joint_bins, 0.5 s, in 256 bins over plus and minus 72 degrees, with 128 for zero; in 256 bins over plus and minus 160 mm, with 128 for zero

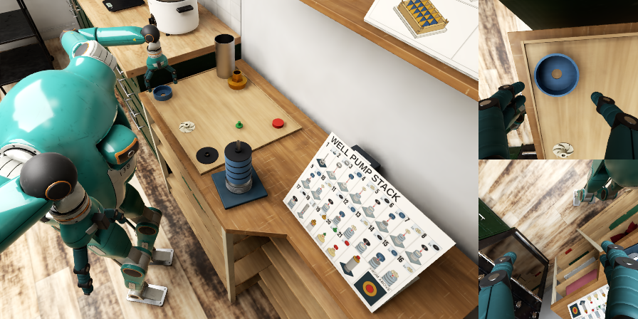R joints -14 104 61 126 -57 108 138, 254 -360 1135, 0 -1 -100, 0 100 -1, 126, tips 0 -75 146, 12 74 147, -12 74 147. L joints -52 50 55 129 -102 92 23, 86 543 881, 1 -1 -100, 86 50 0, 103, tips 0 60 146, 12 -59 147, -12 -59 147. Torso joints 469. Base. Camera 558 -613 1730, -7 66 -75, 99 10 -1

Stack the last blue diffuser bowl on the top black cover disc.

128 128 128 128 128 128 128 255 128 128 128 128 128 128 128 128 128 126 124 129 122 127 126 117 208 128 128 128 128 128 128 128 128 128 127 128 128 128
